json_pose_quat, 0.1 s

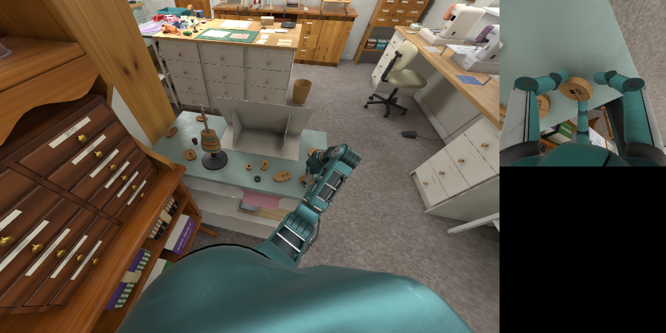R 351 -437 806, 1 1 -100, -97 23 -1, 48, tips 0 -34 152, 25 14 151, -30 17 152. Base. Head -24 52. Camera 98 -31 1413, 56 -25 -79, -41 -91 0
{"arm": {"position": [0.351, -0.437, 0.806], "rotation": [0.008, -0.619, 0.785, 0.003], "gripper": 0.048, "thumb": [0.000, -0.034, 0.152], "index": [0.025, 0.014, 0.151], "middle": [-0.030, 0.017, 0.152]}, "base": [0.000, 0.000, 0.000], "head": [-0.421, 0.910]}

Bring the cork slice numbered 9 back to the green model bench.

{"arm": {"position": [0.351, -0.438, 0.801], "rotation": [0.004, -0.619, 0.785, 0.000], "gripper": 0.034, "thumb": [0.000, -0.030, 0.151], "index": [0.025, 0.015, 0.151], "middle": [-0.025, 0.014, 0.151]}, "base": [0.000, 0.000, 0.001]}
